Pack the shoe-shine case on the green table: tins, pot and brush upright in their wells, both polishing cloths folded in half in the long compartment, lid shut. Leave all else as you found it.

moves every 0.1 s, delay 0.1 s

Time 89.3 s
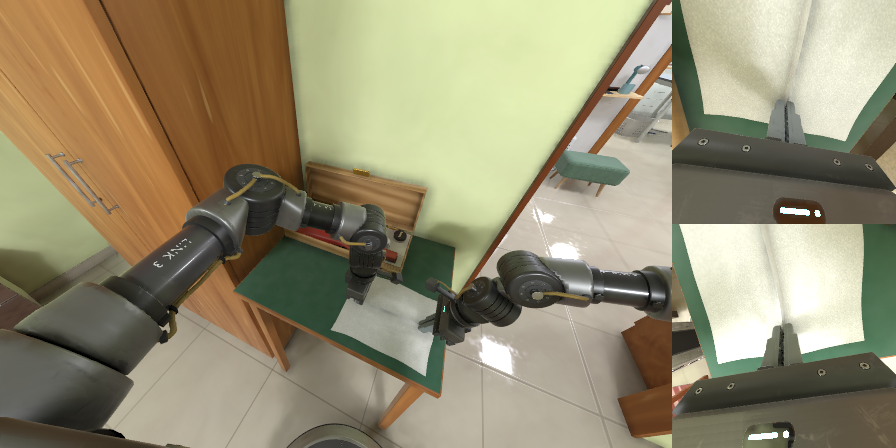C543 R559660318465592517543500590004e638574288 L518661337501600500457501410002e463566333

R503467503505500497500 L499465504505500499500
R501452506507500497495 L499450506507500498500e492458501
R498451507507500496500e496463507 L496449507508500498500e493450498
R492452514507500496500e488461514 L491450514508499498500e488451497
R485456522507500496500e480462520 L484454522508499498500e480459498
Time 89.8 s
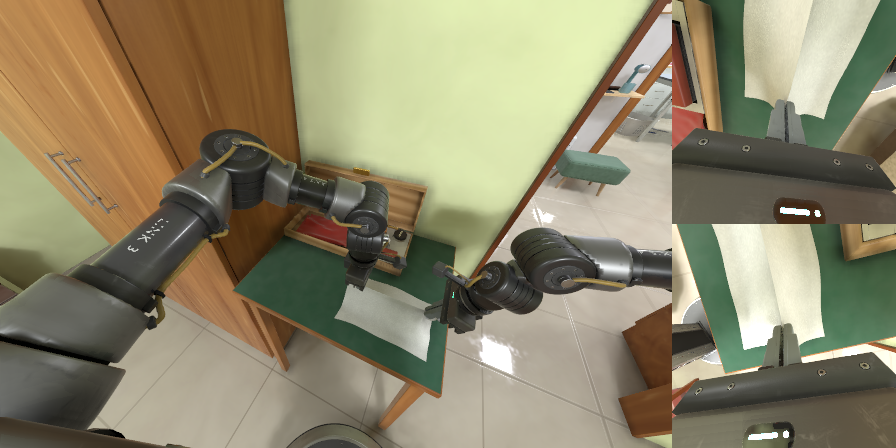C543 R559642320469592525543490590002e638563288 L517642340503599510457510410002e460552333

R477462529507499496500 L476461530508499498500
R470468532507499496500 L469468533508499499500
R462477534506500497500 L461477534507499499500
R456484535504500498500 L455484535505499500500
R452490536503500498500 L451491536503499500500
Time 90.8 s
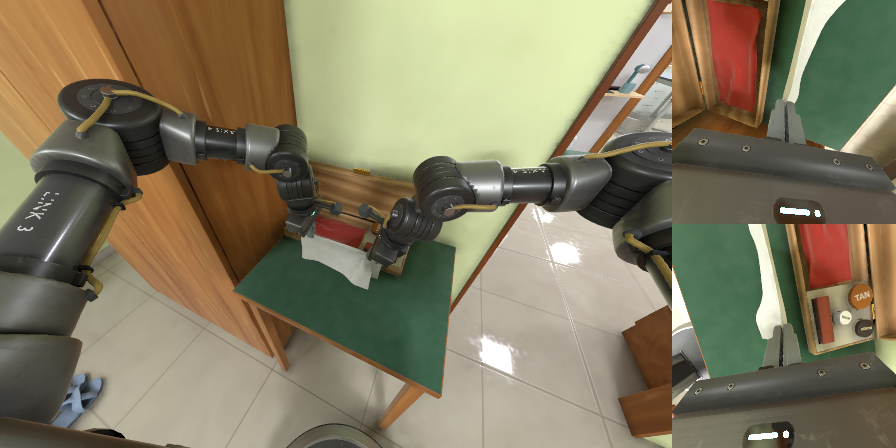C543 R521623351475589538541474588002e598545314 L479623371505596527459526413002e425535331

R461497539503500499500 L460496538504499500500
R471497542504500498500 L470496542505499500500
R488497548507500497500e472499504 L487496547508499499500
R502497553509500496500e480499502 L501496552510499498500
R514497556511500496500e487501502 L512497555512499498500
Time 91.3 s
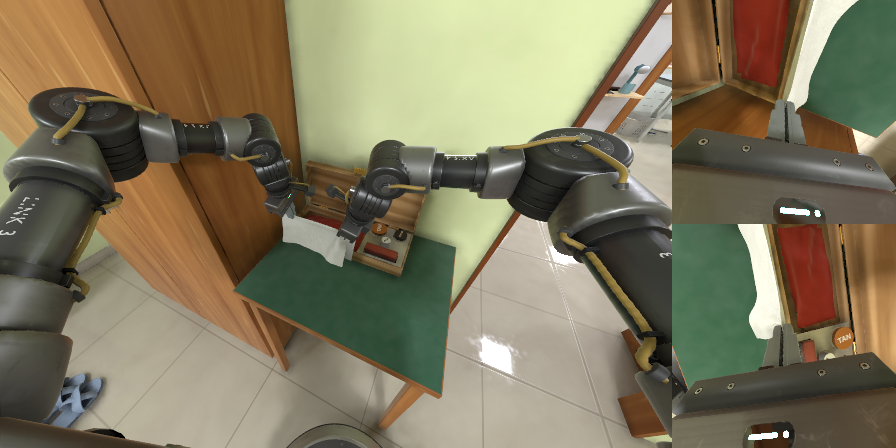C543 R506621372478587544539466586002e577546319 L465621391506594534461534414002e415537330

R519498556511500495500 L518497556512499497500
R522502556511500495500 L521501556512499497500
R523506555511500495500 L521505554512499497500
R523511551511500495500 L522510550512499497500
R524513549511501495500 L523512548511499496500
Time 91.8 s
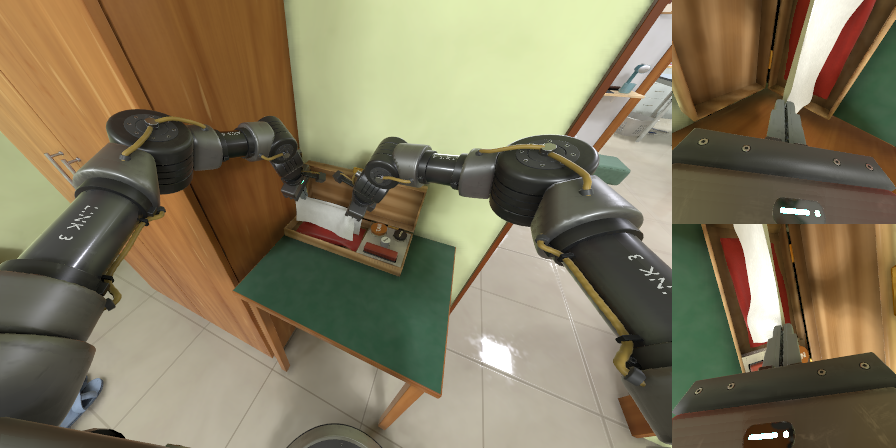C543 R514621398484580558536450579002e571549320 L472622418510586550464550421002e429545334

R524515546510501495500 L523514546511499495500
R523514543510500495500 L522514543511499496500
R517510530507500497500 L515510529508500497500
R509505513504500498500e495505500
L502499502
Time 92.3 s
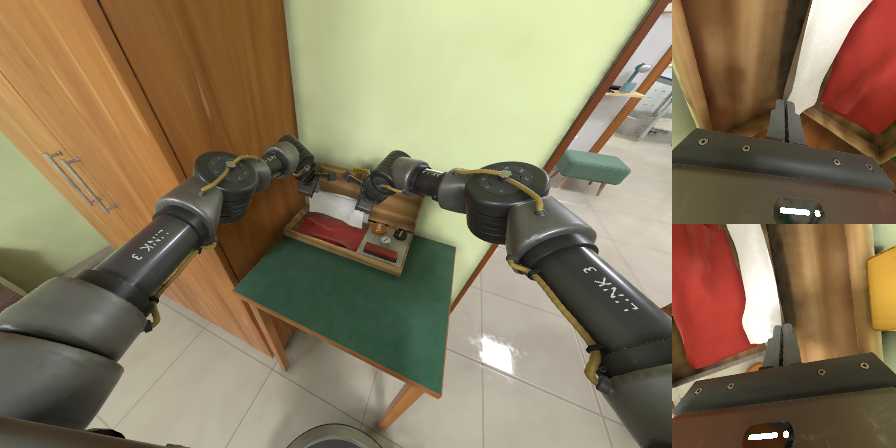C543 R522627417489572568533438571002e565559320 L481627436514577562467563429002e450562334

hold
hold
hold
hold
hold
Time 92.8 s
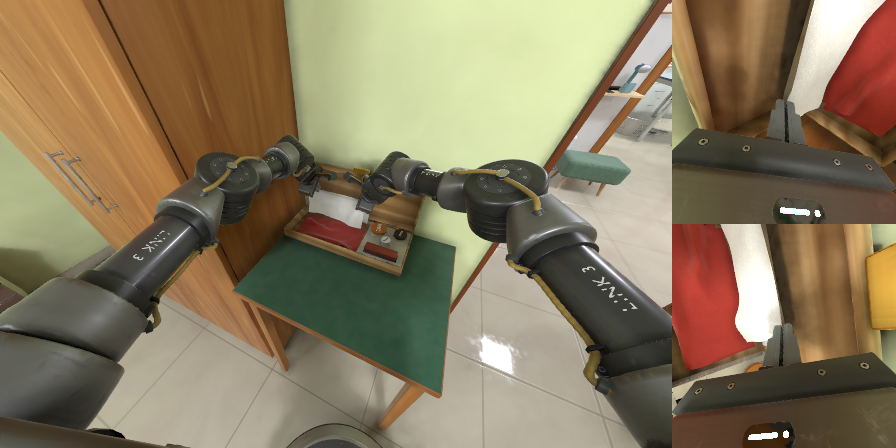C543 R523627417489571569532437570002e565558321 L481627436515577562467563430002e450562335

R499508497 L499508497
R498517495 L497517495
R495523489 L494524489
R493522483 L492522484
R490522477498501501500 L489521477498500501500
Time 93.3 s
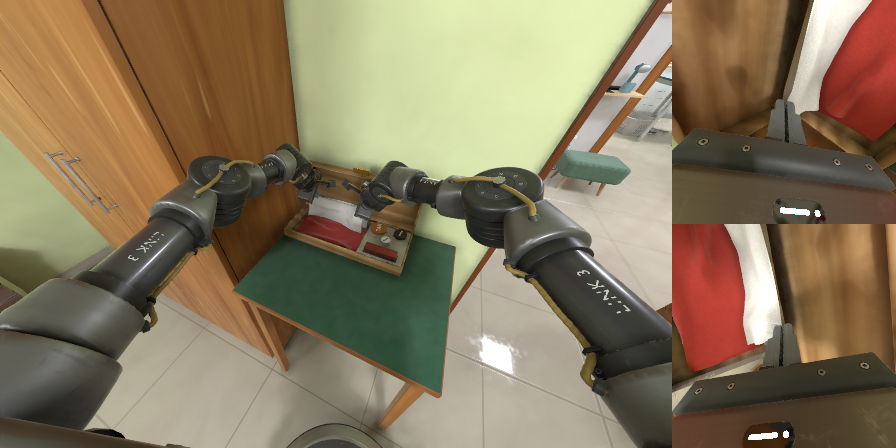C543 R522633414489571569532437570002e565561321 L480634434514577563467563430002e446564335

R488523473495501503500 L487521473495500503500e477496501
R488524472492500504500 L487523472492500504500e487497501
R488525472491500504500 L487525472491500504500
R488526472490500504500 L487526472490500505500
R487524472489500505500 L486524471489499505500
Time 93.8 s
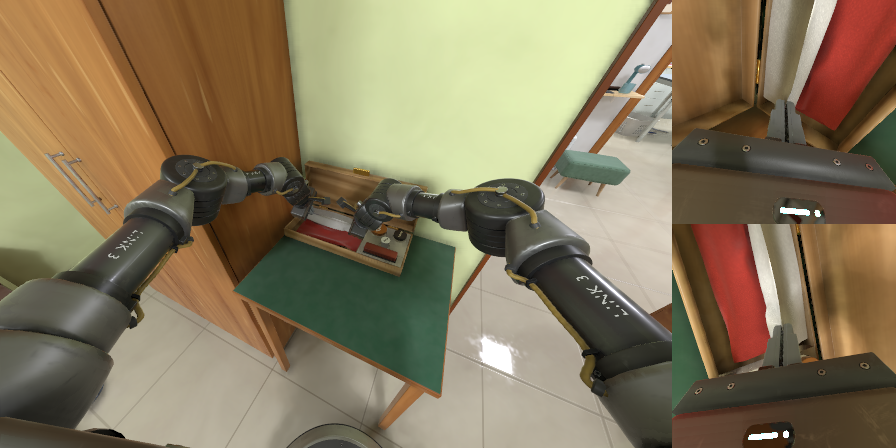C543 R517644403486577563535444575002e568566321 L475644423511582556465556425002e435564336

R487522472488500505500 L486523471488500506500
R488520473488500505500 L487521472488500506500
R492513482 L491514482492500504500
R497506491
R500501498499500500500 L499501498
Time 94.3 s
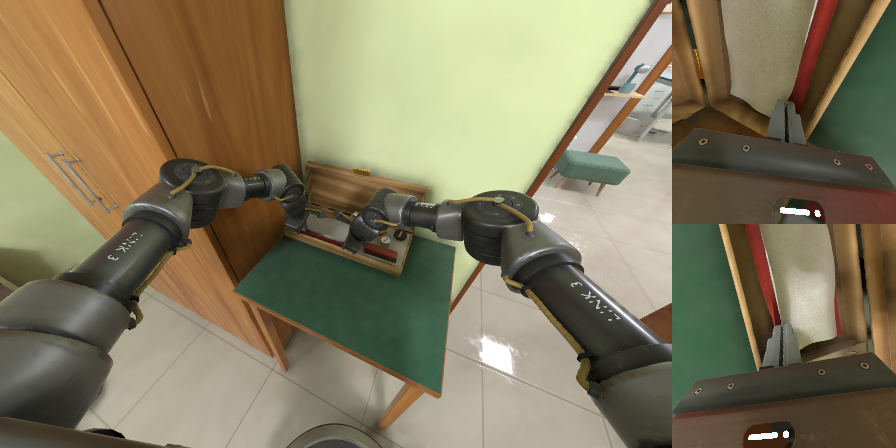C543 R511655390480585549539461584002e569571320 L469655410504591541461539416002e433565336

hold
hold
hold
R500499500500500500516 L500499500500500501516
hold
hold
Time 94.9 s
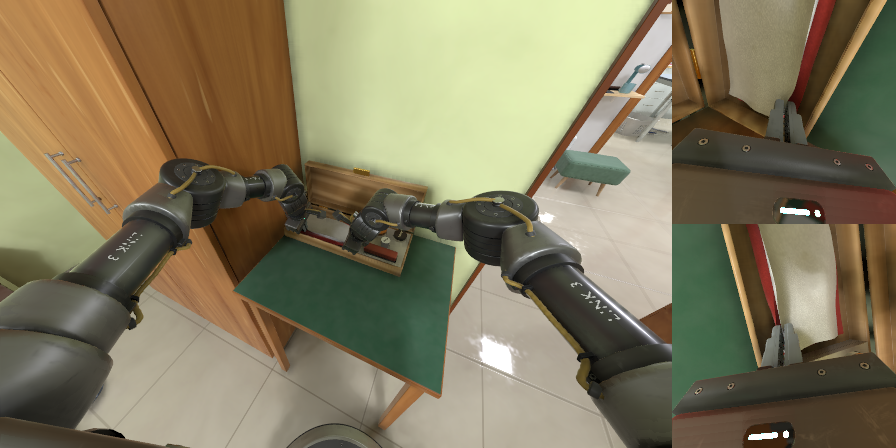C543 R511655390480585548539462584011e569571320 L469655409503591540461538416011e434565336

hold
R499491498e500490501 L499491497
R496477493 L497474492
R494464488498500501500 L496461488497500499500
R494460483493500503500 L496460486491499498500
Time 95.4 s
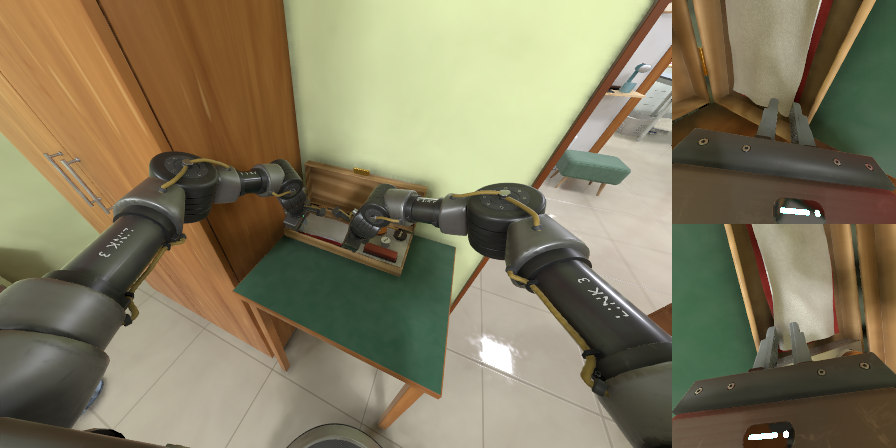C543 R510649388480585548539462584018e569568320 L468649407503591540461538416018e431562335

R500464476491500504506 L502465489488496496509
R509473466491501502500 L510470495490490493500
R517482456492501500513e529479496 L518475499493485491517
R521487451493501499500 L523478501494483489500
R523490448493500498506 L524480502495483489508
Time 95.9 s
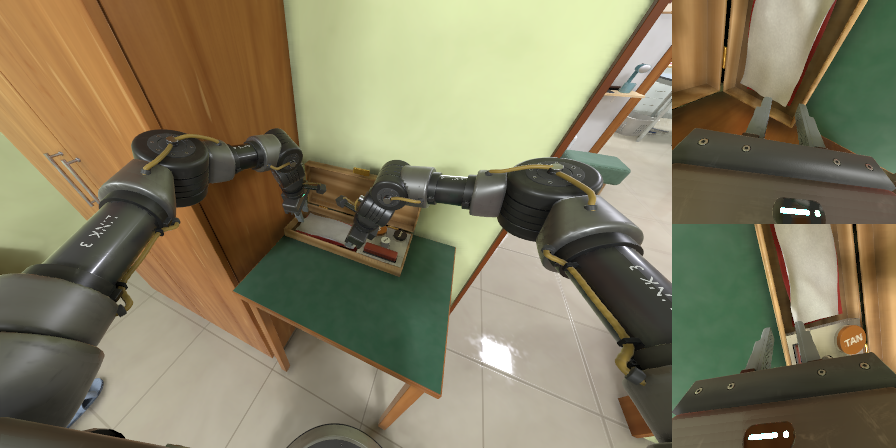C543 R513635373478590538541474587031e578556320 L472633404509596528477529407035e432552335

R523492449493500498500 L522482502495483489500
R523492450493501498507 L522483503495483489507
R523492449493501498500e526486491 L522483503495483489500
R522491449493501498506e523486491 L522483503495483489508
R523492448493501498500e523486490 L522482503495483489500
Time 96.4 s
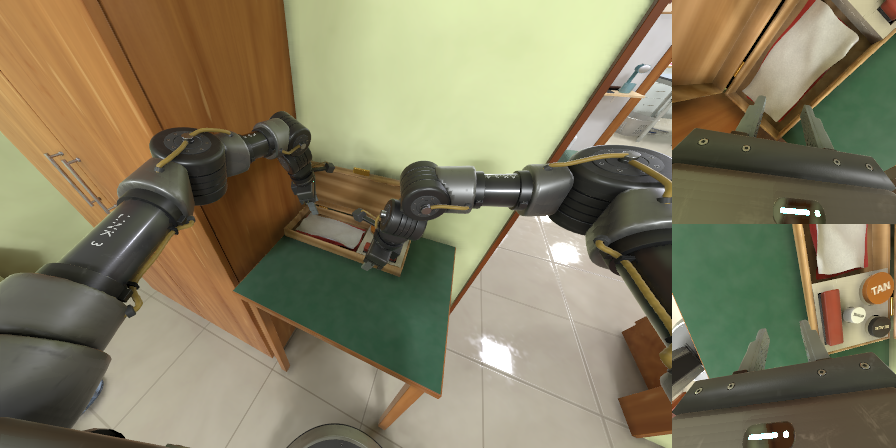C543 R524631349481594529541481589050e593550316 L483625406519595524510522403056e440551335

R518493459494501499500 L521482503496483489508
R510497477 L522483503496483489500
L521483504495483489507e514495498
R500501499 L522483505495483489500
L522483505495483489508
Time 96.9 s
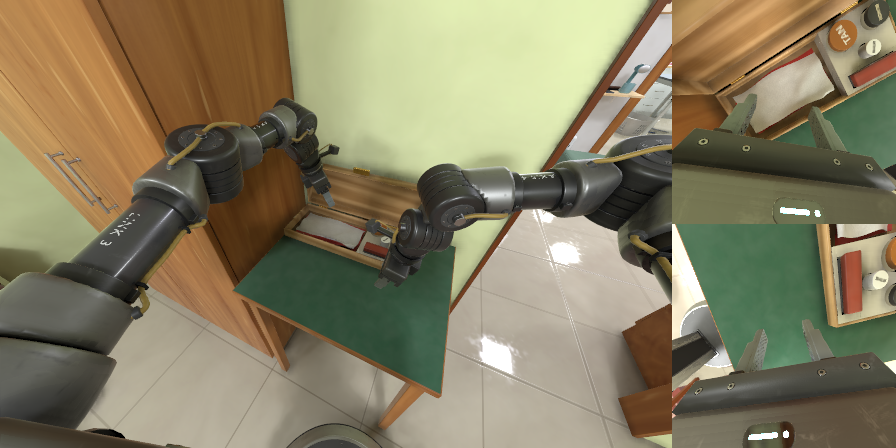C543 R530628336482596523542486590050e600546313 L494616408530592523541510409073e448550335

L522483504496483489500
L521484505497483489504
L521484507500484490500
L520485509504484491500
L519485510508485492500
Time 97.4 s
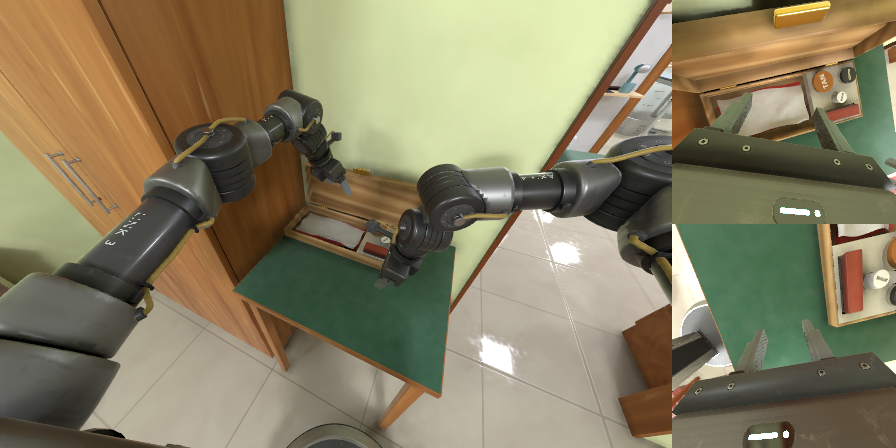C543 R530628336482596523542486590050e600546313 L504608411539587530565497424085e453549334

L519485511512486492500
L519485511513486492500
L518485511514486491500
L518486511513485492500
L518486511513485492500
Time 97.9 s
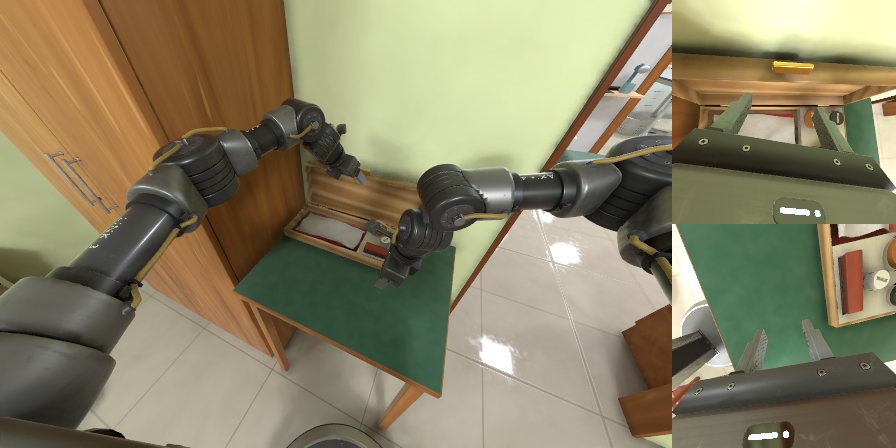C543 R530628336482596523542486590050e600546313 L513601416539574555582500442085e442554335

L518486511513486492500
L514488509511489494500
L508493505
L503498501502498499500
hold
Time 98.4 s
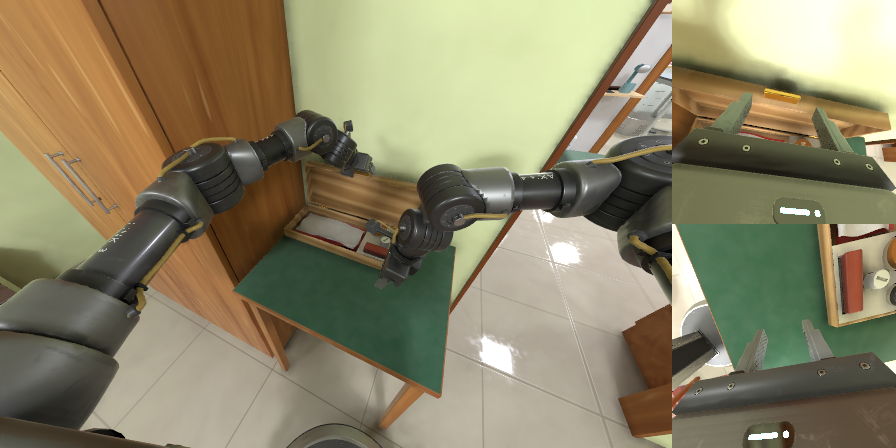C543 R530628336482596523542486590050e600546313 L519596420533560572591500458085e444557336

hold
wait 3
R499500500 L499501500
hold
hold
hold
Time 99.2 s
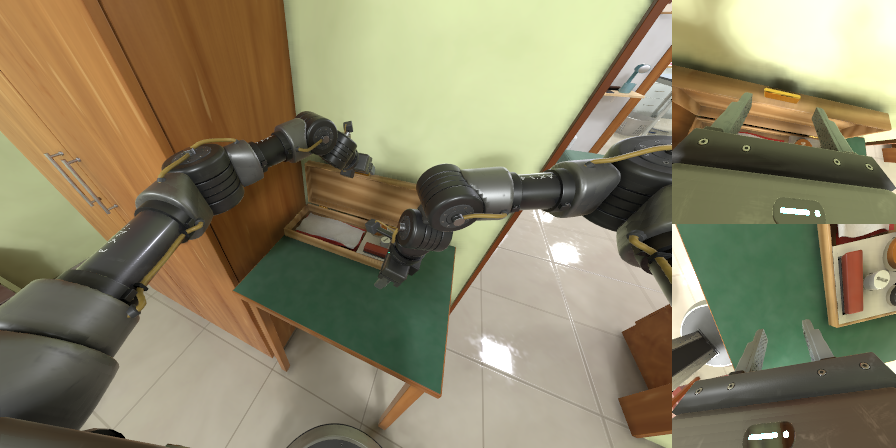C543 R530628336482596523542486590050e600546313 L519596420534560572591500458085e444558336

hold
L503505507
L505512516
L507517521
R500500500 L507516520
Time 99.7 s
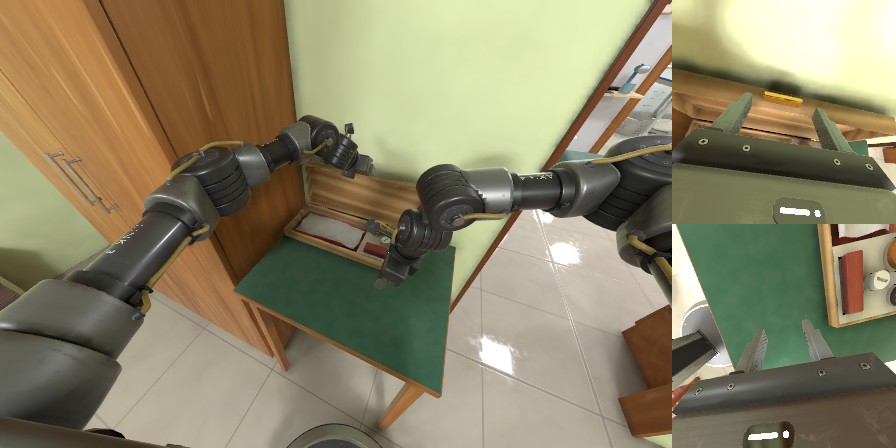C543 R530628336482596523542486590050e600546313 L521599424534560572591500458085e447559336

L505510513
L502505506
hold
hold
hold
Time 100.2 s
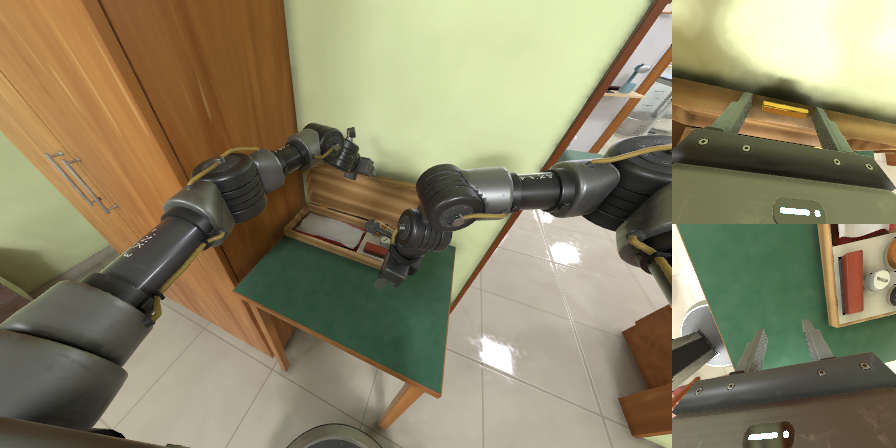C543 R530628336482596523542486590050e600546313 L522603429534560572591500458085e454561334

L500500500500500500468
hold
hold
hold
hold
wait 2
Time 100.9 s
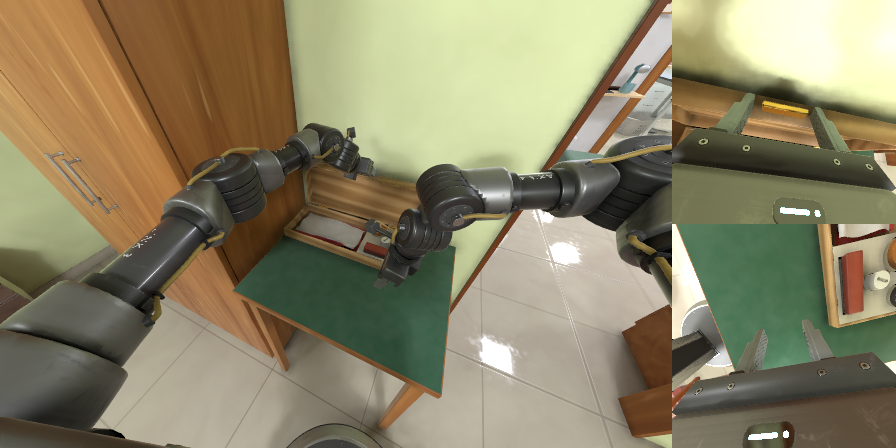C543 R530628336482596523542486590050e600546313 L522603429534560572591500458072e454561334

hold
hold
hold
L499499500500500500492
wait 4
L495499493
L491499484
L486500472e462499506
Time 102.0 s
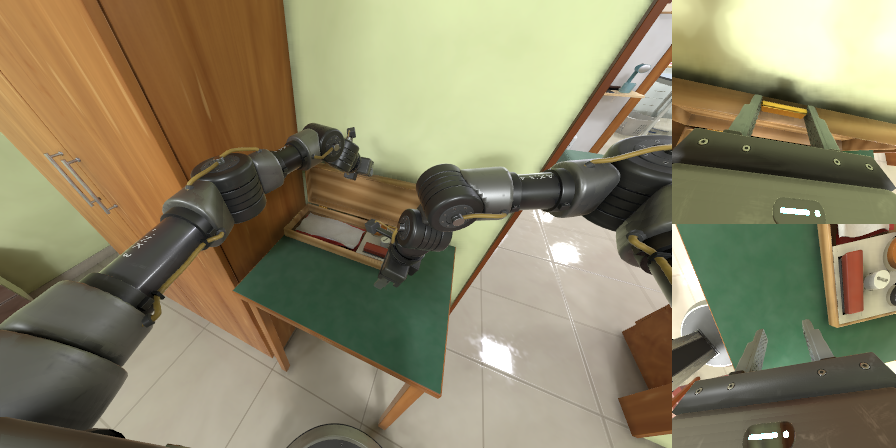C543 R530628336482596523542486590050e600546313 L522603428534560573591500458060e452561334

L481503463
L479508457498500501500
L477513454
L478520454
L478526455498500501500e466515497
